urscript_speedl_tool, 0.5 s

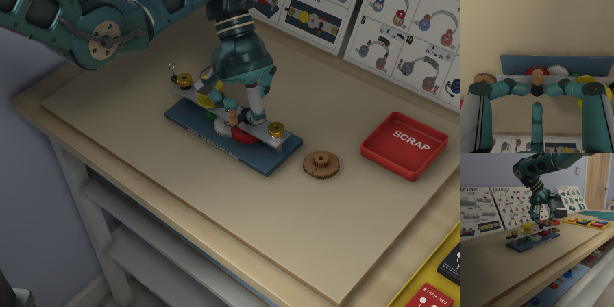R -46 805 861, 1 100 0, -33 0 95, 31, tips 0 -24 136, 20 12 136, -21 12 136. Base. Camera 894, -7 72 69, 100 9 0

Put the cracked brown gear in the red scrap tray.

speedl(in_tool([-0.031, -0.038, -0.059, 0.01, 0.01, -0.57]), a=5)
rq_move(190)
set_thumb([0.000, -0.006, 0.000])
set_index([0.005, 0.003, 0.001])
set_middle([-0.005, 0.004, 0.000])
set_base([0.000, 0.000, 0.000])
